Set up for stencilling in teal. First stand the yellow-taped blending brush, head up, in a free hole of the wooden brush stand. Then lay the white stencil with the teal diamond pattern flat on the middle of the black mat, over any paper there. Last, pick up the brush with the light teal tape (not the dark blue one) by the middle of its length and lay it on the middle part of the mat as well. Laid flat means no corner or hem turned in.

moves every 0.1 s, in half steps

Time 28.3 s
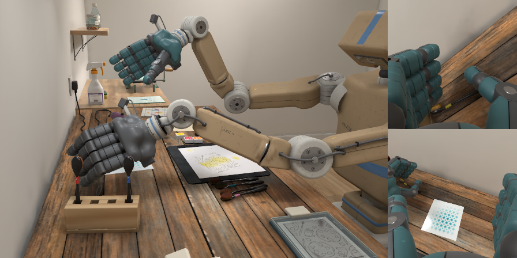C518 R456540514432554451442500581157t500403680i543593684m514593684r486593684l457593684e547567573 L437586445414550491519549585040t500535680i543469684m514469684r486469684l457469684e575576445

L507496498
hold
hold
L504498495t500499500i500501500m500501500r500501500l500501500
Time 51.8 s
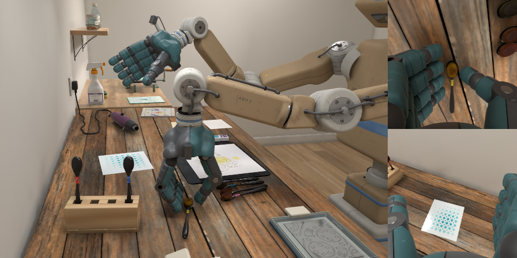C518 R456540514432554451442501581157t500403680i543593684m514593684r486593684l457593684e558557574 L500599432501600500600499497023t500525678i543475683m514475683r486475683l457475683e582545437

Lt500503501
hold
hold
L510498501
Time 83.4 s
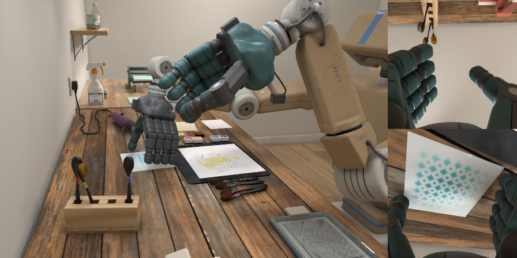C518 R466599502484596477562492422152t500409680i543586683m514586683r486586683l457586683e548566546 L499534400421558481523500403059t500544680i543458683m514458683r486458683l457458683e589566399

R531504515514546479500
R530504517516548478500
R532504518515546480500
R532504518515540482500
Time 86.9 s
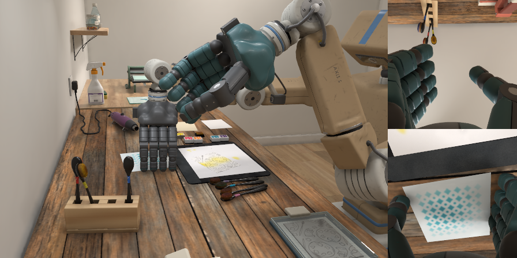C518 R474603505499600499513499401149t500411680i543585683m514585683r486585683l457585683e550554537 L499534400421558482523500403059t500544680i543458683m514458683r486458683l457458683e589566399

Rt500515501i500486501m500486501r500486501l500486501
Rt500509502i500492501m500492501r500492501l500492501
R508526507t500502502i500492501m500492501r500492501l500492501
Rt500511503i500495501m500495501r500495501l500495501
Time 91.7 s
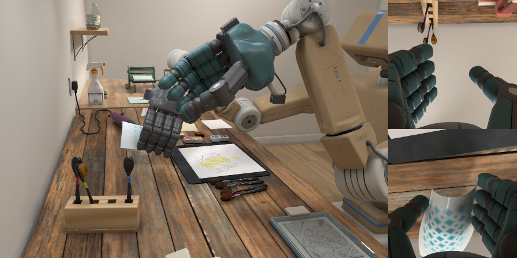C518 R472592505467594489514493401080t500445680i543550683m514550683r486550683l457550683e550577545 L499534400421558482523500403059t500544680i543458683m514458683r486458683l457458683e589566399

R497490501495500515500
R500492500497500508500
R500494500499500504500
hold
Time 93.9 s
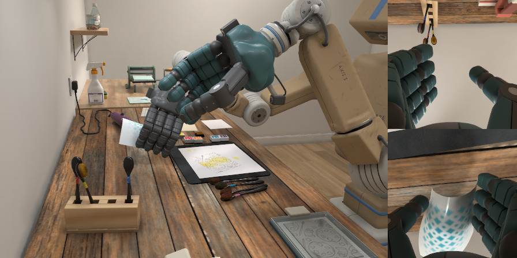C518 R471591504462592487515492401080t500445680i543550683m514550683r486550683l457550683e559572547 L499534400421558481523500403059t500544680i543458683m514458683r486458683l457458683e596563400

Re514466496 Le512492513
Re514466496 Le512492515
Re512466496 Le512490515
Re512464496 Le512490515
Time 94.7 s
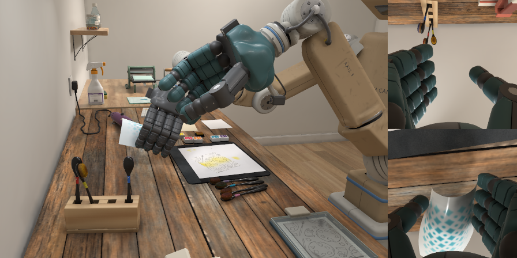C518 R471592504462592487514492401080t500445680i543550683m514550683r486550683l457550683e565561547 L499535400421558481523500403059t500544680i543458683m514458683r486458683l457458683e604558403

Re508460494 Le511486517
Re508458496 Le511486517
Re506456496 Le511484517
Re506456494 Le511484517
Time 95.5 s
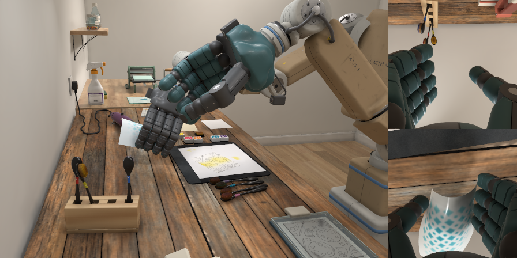C518 R471592504462592487514492401080t500445680i543550683m514550683r486550683l457550683e570547547 L499534400421558481523500403059t500544680i543458683m514458683r486458683l457458683e612552408

Re501448492 Le511478517
Re501446492 Le511478517
Re499444491 Le509476516
Re497442490 Le509476516
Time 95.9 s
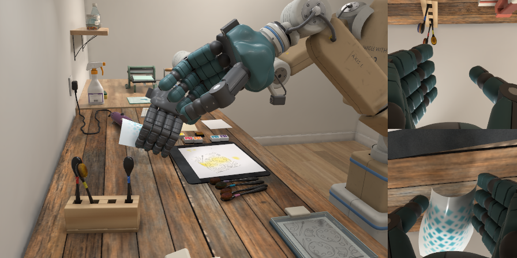C518 R471591504462592487514492401080t500445680i543550683m514550683r486550683l457550683e572538547 L498534400421558481523500403059t500544680i543458683m514458683r486458683l457458683e616547411

R506494502e497446490 L503494503e507478515
Re494452492 Le504480512
Re494454492 Le502482511
Re493456491 Le500482511
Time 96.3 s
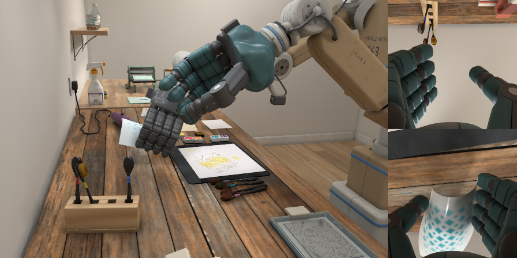C518 R471592504462592487514492401080t500445680i543550683m514550683r486550683l457550683e573531546 L499534400421559481523500403059t500544680i543458683m514458683r486458683l457458683e619544413

R505492504e493456491 Le500482511
Re491460490
R507494505e491462490 Le497486508
Re491466490 L501494503
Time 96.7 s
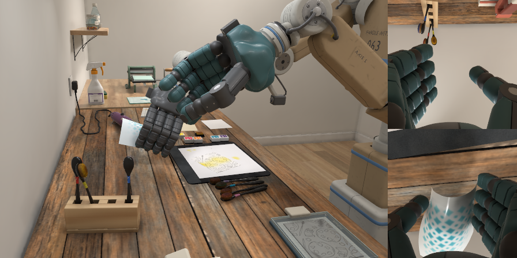C518 R471591504462592487514492401080t500445680i543550683m514550683r486550683l457550683e573526546 L499534400421558482523500403059t500544680i543458683m514458683r486458683l457458683e620542414

hold
R508494503
hold
hold
hold
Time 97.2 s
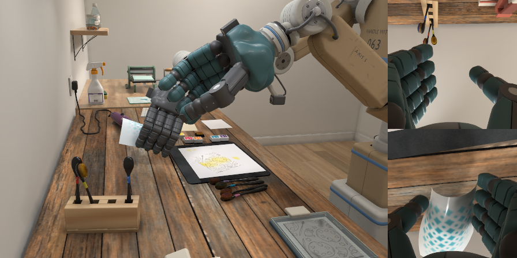C518 R471591504462592487514492401080t500445680i543550683m514550683r486550683l457550683e574526546 L498534400421558482523500403059t500544680i543458683m514458683r486458683l457458683e620541414

hold
R516494503501500498500
R526496505501500496500
R543498504503500492500
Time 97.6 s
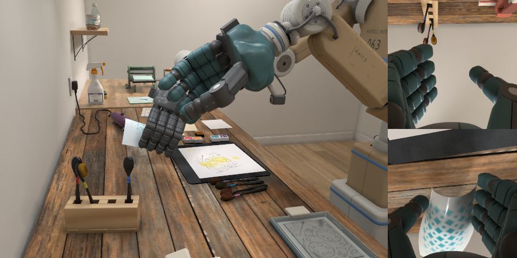C518 R474591505464592488514492401080t500445680i543550683m514550683r486550683l457550683e575528546 L498534400421558482523500403059t500544680i543458683m514458683r486458683l457458683e620541414

R558496503503500491500
R573498504505500487500
R580500507505500485500
R583500506503502484500
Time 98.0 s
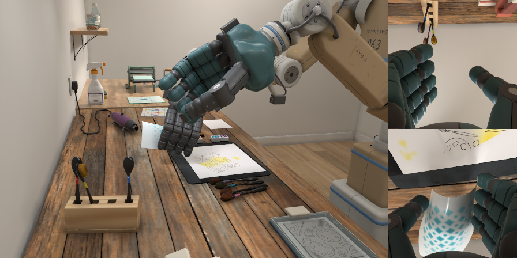C518 R490591505472596490513494401080t500445680i543550683m514550683r486550683l457550683e582538547 L499534400421558482523500403059t500544680i543458683m514458683r486458683l457458683e620541414

R583500506504502482500
R583500506506500483500
R583500504506500483500
R585500506506502483500
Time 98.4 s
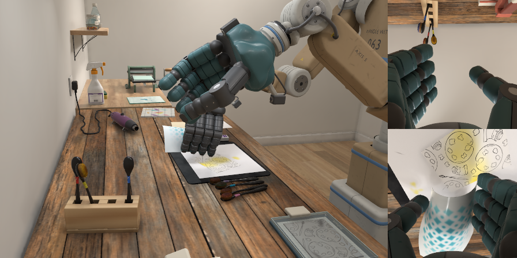C518 R506592506482598494512496401080t500445680i543550683m514550683r486550683l457550683e590546546 L498534400421559482523500403059t500544680i543458683m514458683r486458683l457458683e620541414

R583500506506502483500
R583500506506500483500
R581502505506500483500
R568506505505500485500
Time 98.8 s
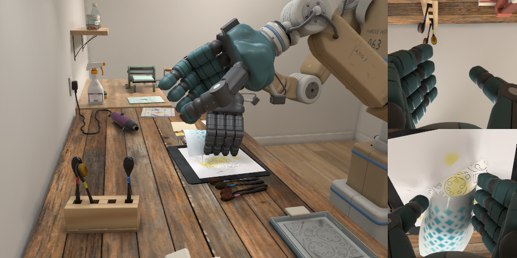C518 R523592507493600497511498401080t500445680i543550683m514550683r486550683l457550683e599552543 L498534400421558482523500403059t500544680i543458683m514458683r486458683l457458683e620541414

R552510503504500489500
R535516502503500492500
R520520503502500494500
R509522503
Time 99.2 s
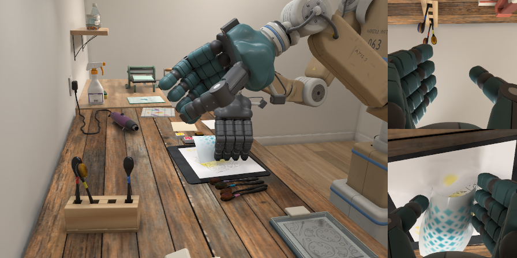C518 R532597508499600500511500401080t500445680i543550683m514550683r486550683l457550683e604554541 L498534400421558482523500403059t500544680i543458683m514458683r486458683l457458683e620541414

R504518501
R502512501
R501506503
R501502503
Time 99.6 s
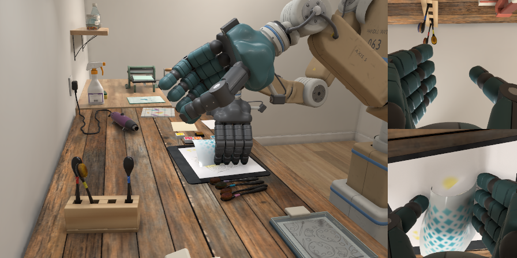C518 R532600508499600500511500401080t500445680i543550683m514550683r486550683l457550683e605555542 L498534400421558482523500403059t500544680i543458683m514458683r486458683l457458683e620541414

hold
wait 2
R503494503t500498500i500502500m500502500r500502500l500502500
R503490503t500490501i500511501m500511501r500511501l500511501
R502490501t500481500i500521500m500521500r500521500l500521500
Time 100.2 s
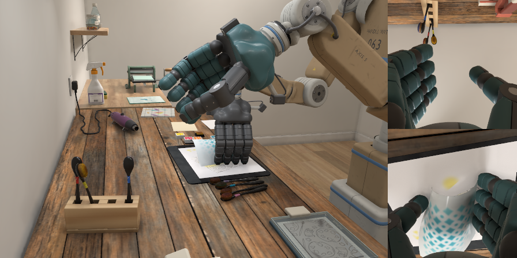C518 R532599508499600500511500401085t500442680i543553684m514553684r486553684l457553684e605555542 L498534400421558482523500403059t500544680i543458683m514458683r486458683l457458683e620541414

R502492501t500479500i500521500m500521500r500521500l500521500
R501494503t500481499i500516499m500516499r500516499l500519499
Rt500485499l500513499
R501496503t500494500l500505500
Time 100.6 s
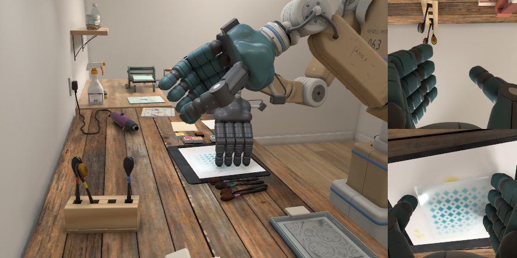C518 R532599508499600500511500401127t500422680i543575684m514575684r486575684l457575684e604555542 L498534400421558482523500403059t500544680i543458683m514458683r486458683l457458683e620541414

Rt500499500l500501500
R502498501t500502500
R502500501
R503502503
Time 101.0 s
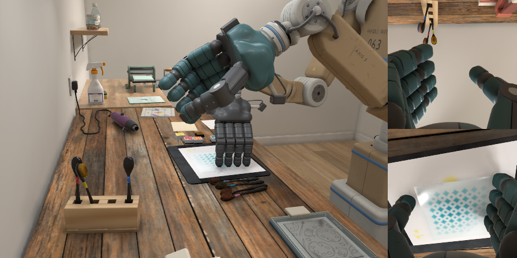C518 R531599507499600500511500401129t500421680i543576683m514576683r486576683l457576683e604555541 L498534400421558482523500403059t500544680i543458683m514458683r486458683l457458683e620541414

R503502503
hold
hold
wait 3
R502490501 L506502513503500499500
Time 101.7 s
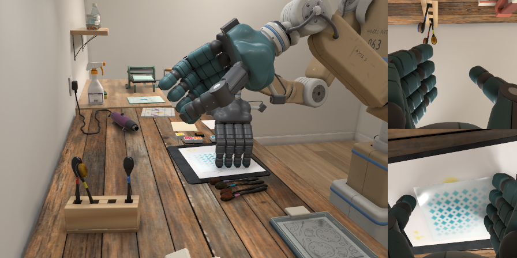C518 R532600508499600500511500401128t500422680i543576683m514576683r486576683l457576683e605555542 L498534400421558482523500403059t500544680i543458683m514458683r486458683l457458683e620541414

R499482502 L513512524506500496500
R492468504497502501500 L520526541510502491500
R487458508497502503500 L523538557513502486500
R479446518494502506500 L528548571519502481500
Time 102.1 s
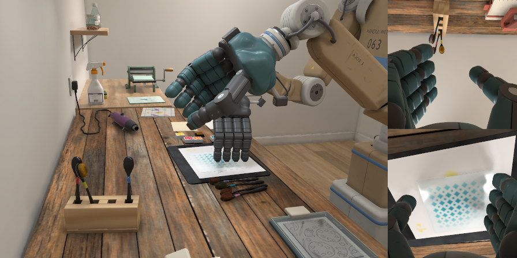C518 R530594508498600498510499401128t500422680i543576683m514576683r486576683l457576683e602554542 L502540408425565487522505403059t500544680i543458683m514458683r486458683l457458683e621544418

R472438531490504511500 L533554581521504478500
R467430541487504514500 L539558583521504476500
R465426551486502516500 L541558584522504474500
R467424558487502519500 L541560582521504471500
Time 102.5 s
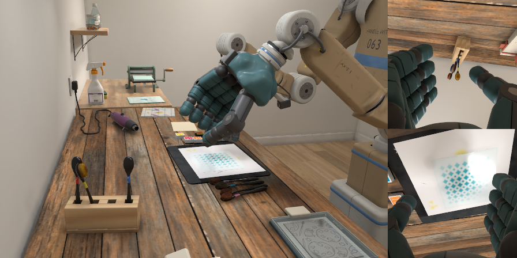C518 R522579516488599490509491401128t500422680i543576683m514576683r486576683l457576683e597553553 L510554426437578500522517404059t500544680i543458683m514458683r486458683l457458683e621548427

R469422563487502519500 L542560580519504471500
R473422565490498516500 L543560578519504471500
R476422568493498514500 L545560577518504468500
R480424569496498511500 L548560576516504465500
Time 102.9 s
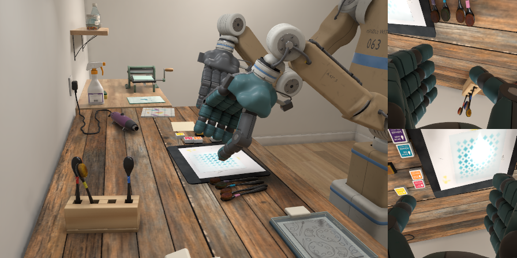C518 R516563530475595482511484402128t500422680i543576683m514576683r486576683l457576683e590550571 L519568443456589512524525406059t500544680i543458683m514458683r486458683l457458683e620550437

R484426571497496509500 L551558573515506463500
R489426573 L551558567514506465500
R494430572497498501500 L547556559512504466500
R499438563 L541550546510504472500
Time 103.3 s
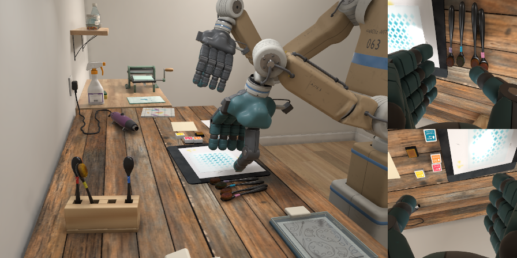C518 R513547546472594479514483402128t500422680i543576683m514576683r486576683l457576683e584539593 L530582459482596523528527408059t500544680i543458683m514458683r486458683l457458683e619551445

R504448550499500497500 L531538532507504481500
R505460534499500496500 L521528514503502491500
R505472521 L511518504501500496500
R505484510 L506506500
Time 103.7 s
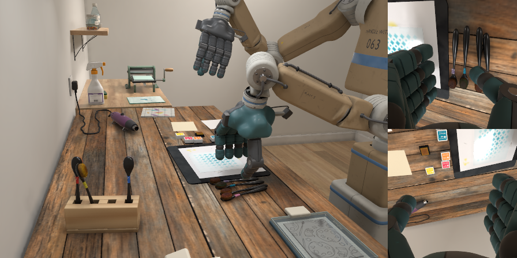C518 R513539554474594478514481403128t500422680i543576683m514576683r486576683l457576683e582530603 L535589463491596526529527408059t500544680i543458683m514458683r486458683l457458683e620551448

hold
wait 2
L503498499
hold
R501496496 L503498497
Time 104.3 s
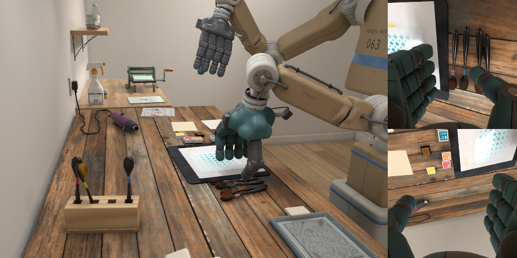C518 R513539555474594479514482403128t500422680i543576683m514576683r486576683l457576683e582530604 L535590464491596526529527408059t500544680i543458683m514458683r486458683l457458683e620551448

R502496494 L504498495
hold
L503498499
hold
hold
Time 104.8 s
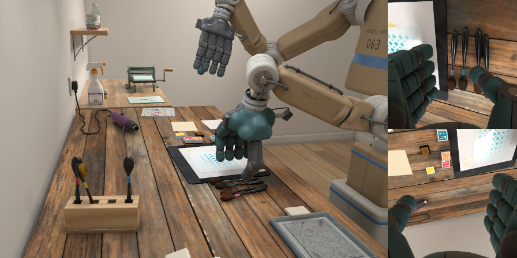C518 R513539554474594479514482403128t500422680i543576683m514576683r486576683l457576683e582530603 L535590463491596526529527408059t500544680i543458683m514458683r486458683l457458683e620552448

L492496499
L477498498
L463498498
L452500498
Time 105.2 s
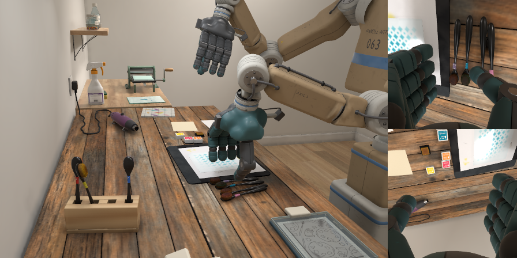C518 R513539554474594479514482403128t500422680i543576683m514576683r486576683l457576683e582530603 L528590463492596526529527408059t500544680i543458683m514458683r486458683l457458683e616548447

L445498500500498500500
L443498499
L446498498501498503500
L450500497
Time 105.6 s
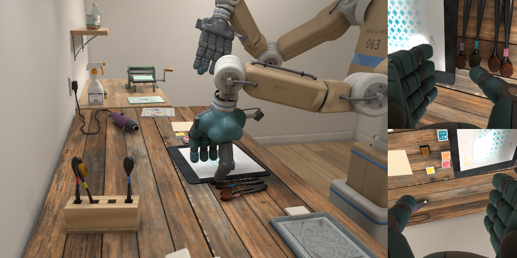C518 R513539554474594479514482403128t500422680i543576683m514576683r486576683l457576683e582530603 L515591463492596526531527409059t500544680i543458683m514458683r486458683l457458683e605536445

L465504498
L480508497
L494510498
L501506498
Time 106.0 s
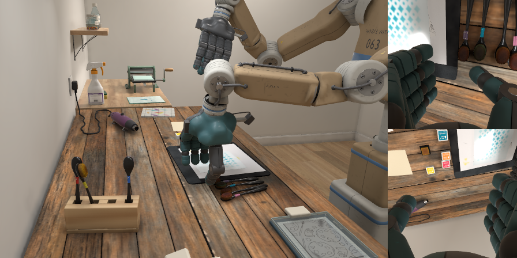C518 R513539554474594479514482403128t500422680i543576683m514576683r486576683l457576683e582530603 L510594463492596526531528409059t500544680i543458683m514458683r486458683l457458683e600529445

hold
hold
L506496500
hold
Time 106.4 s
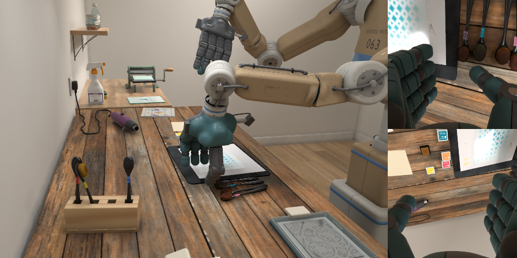C518 R513539554474594479514482403128t500422680i543576683m514576683r486576683l457576683e582530603 L510594463491596526530528409059t500544680i543458683m514458683r486458683l457458683e600530445

hold
L504500499
L506506500500498500500
L506506500
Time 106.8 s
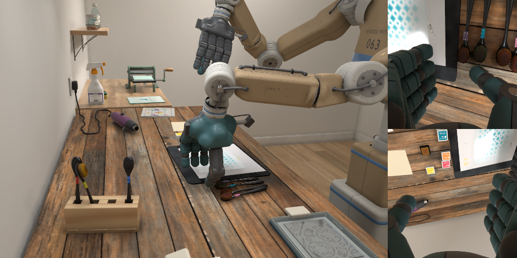C518 R513539554474594479514482403128t500422680i543576683m514576683r486576683l457576683e582530603 L510596463491596526531528409059t500544680i543458683m514458683r486458683l457458683e600530446

L507506498
L507506498
L506508500
L504506499
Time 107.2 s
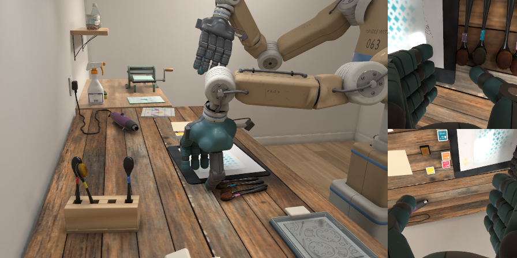C518 R513539554474594479514482403128t500422680i543576683m514576683r486576683l457576683e582530603 L511598463491596526531527409059t500544680i543458683m514458683r486458683l457458683e600530446

L507496498t500501500
L506496500
L504496499
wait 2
Lt500502500
hold
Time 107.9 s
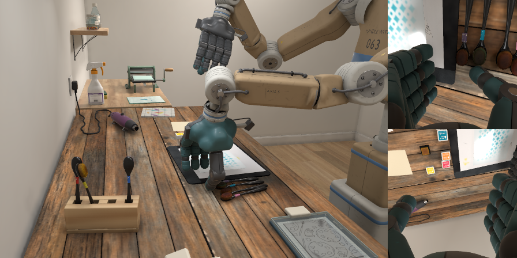C518 R513539554474594479514482403128t500422680i543576683m514576683r486576683l457576683e582530603 L511598463491596526531527409059t500544680i543458683m514458683r486458683l457458683e600530446

L506494500
L510494501
L518494504
L525494507t500499500
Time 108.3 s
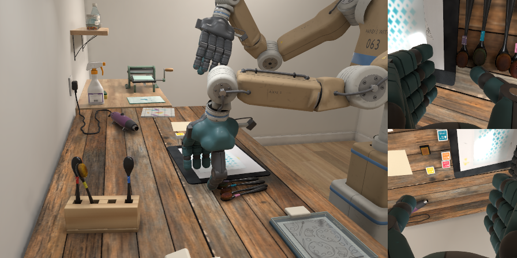C518 R513539554474594479514482403128t500422680i543576683m514576683r486576683l457576683e582530603 L512597464491596526531527409061t500545680i543458683m514458683r486458683l457458683e602532446

L531494509
L537496511
L538498511
L538498511500502500500
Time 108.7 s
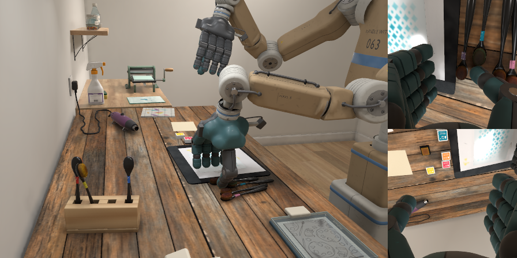C518 R513539554474594479514482403128t500422680i543576683m514576683r486576683l457576683e582530603 L520597466491596526531528409060t500544680i543458683m514458683r486458683l457458683e608541448

L538496511
L540498512
L538498511
L538498511
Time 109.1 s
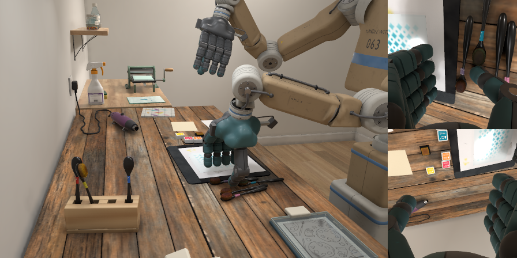C518 R513539554474594479514482403128t500422680i543576683m514576683r486576683l457576683e582530603 L528597469490596526531528409060t500544680i543458683m514458683r486458683l457458683e615548451

L535496510
L531498509
L523498506
L517498506
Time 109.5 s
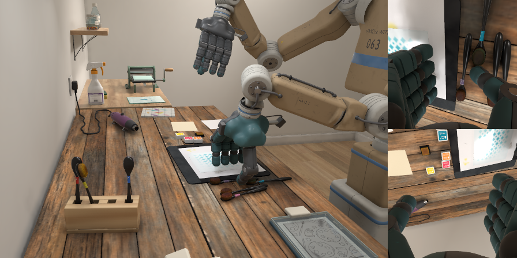C518 R513539554474594479514482403128t500422680i543576683m514576683r486576683l457576683e582530603 L533597471491596526531528409060t500544680i543458683m514458683r486458683l457458683e620552454

hold
L504496499
hold
hold
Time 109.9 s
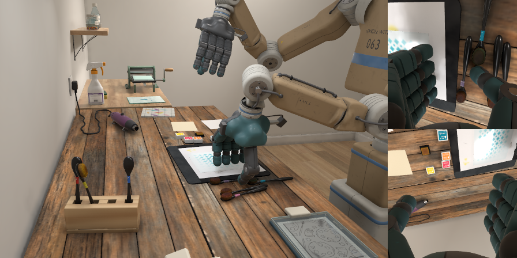C518 R513539554474594479514482403128t500422680i543576683m514576683r486576683l457576683e582530603 L534597471491596526531528409060t500544680i543458683m514458683r486458683l457458683e621552454

L509496499504500501500
L515496501506502502500
L523496502508504503500
L531494502511504504500
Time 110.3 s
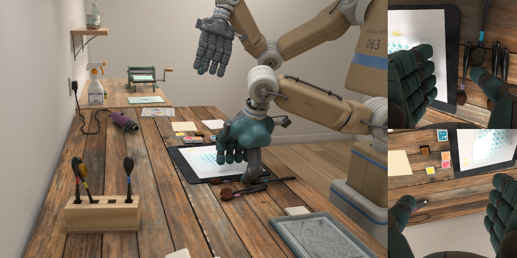C518 R513539554474594479514482403128t500422680i543576683m514576683r486576683l457576683e582530603 L537597471490595531529532410060t500544680i543458683m514458683r486458683l457458683e624554454

L537494502515504505500
L539492505516504503500
L539492505516502503500
L539494503516502503500
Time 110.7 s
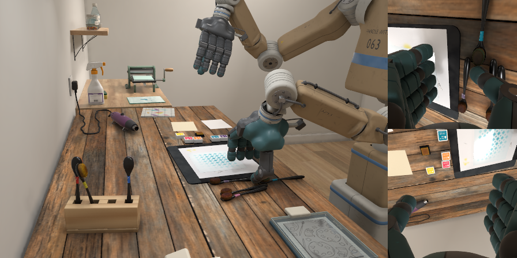C518 R513539554474594479514482403128t500422680i543576683m514576683r486576683l457576683e582530603 L545595473487590542525543414060t500544680i543458683m514458683r486458683l457458683e632560452

L541494504514500503500
L539494505512500502500
L536496506510500501500
L532496505508500503500
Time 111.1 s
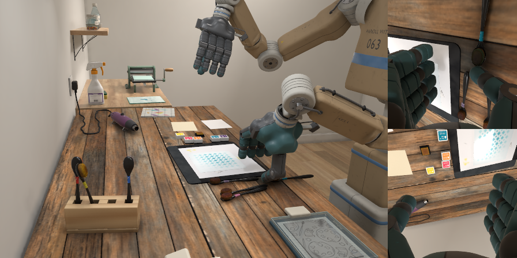C518 R513539554474594479514482403128t500422680i543576683m514576683r486576683l457576683e582530603 L553595474485586549524551417060t500544680i543458683m514458683r486458683l457458683e640564451

L528496504506500502500
L524496504504502499500
L522496503504502499500
L520496503504500501500
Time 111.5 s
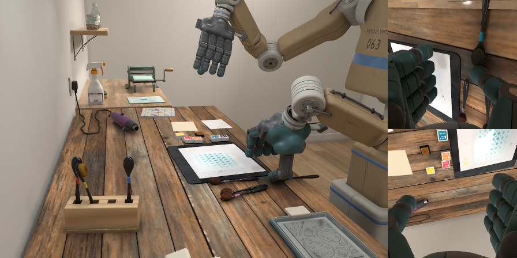C518 R513539554474594479514482403128t500422680i543576683m514576683r486576683l457576683e582530603 L557594475485584551524553419060t500544680i543458683m514458683r486458683l457458683e645566451

L515498501504500501500
L508498501
L507498498
hold
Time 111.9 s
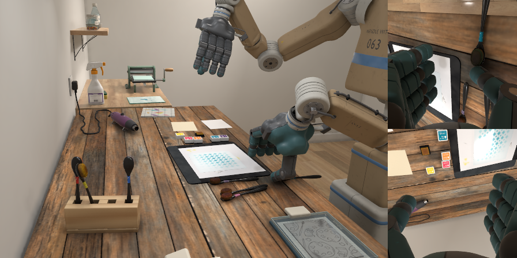C518 R513539554474594479514482403128t500422680i543576683m514576683r486576683l457576683e582530603 L559595475484584553523555420060t500544680i543458683m514458683r486458683l457458683e647567452

hold
hold
L501492498
L499486497t500497500i500502500m500502500r500502500l500502500
L501476498t500492500i500508500m500508500r500508500l500508500
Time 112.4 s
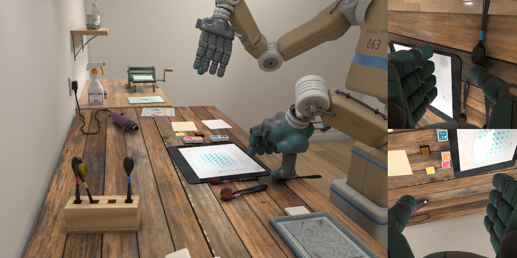C518 R513539554474594479514482403128t500422680i543576683m514576683r486576683l457576683e582530603 L559593475485584553523555420060t500544680i543458683m514458683r486458683l457458683e646567451

L507470498502500501500t500488500i500512500m500512500r500512500l500512500
L520470496506500502500t500488500i500512500m500512500r500512500l500512500
L537480492508500503500t500488500i500511500m500511500r500511500l500511500
L551492488511502506500t500494499i500502500m500502500r500502500l500502500
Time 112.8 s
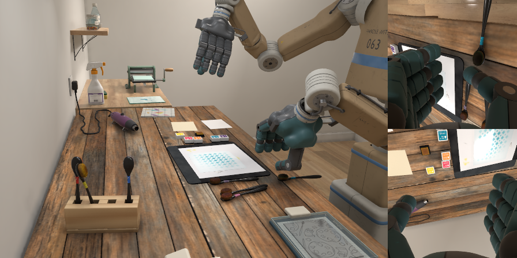C518 R513539554474594479514482403128t500422680i543576683m514576683r486576683l457576683e582530603 L564588474483581556522558422033t500532680i543473683m514473683r486473683l457473683e649567449

L560502487514502507500t500499500i500501500m500501500r500501500l500501500
L563508484516502508500t500499500
L563510484516502508500t500490497i500505499m500505499r500505499l500505499
L563510484515502505500t500498500i500502500m500502500r500502500l500502500
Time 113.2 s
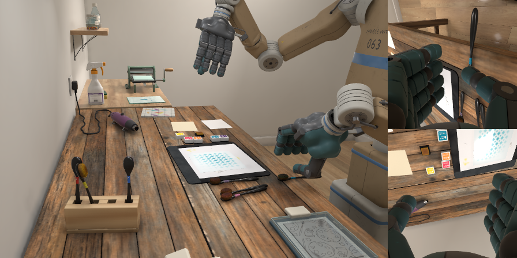C518 R513539554474594479514482403128t500422680i543576683m514576683r486576683l457576683e582530603 L576590471479574564518567428031t500530680i543473683m514473683r486473683l457473683e665571443

L562510486515502505500t500496499
L553512487513502505500t500489497i500505499m500505499r500505499l500505499
L542516489511502504500t500500501i500500501m500500501r500500501l500500501
L528520493t500492498i500504499m500504499r500504499l500504499
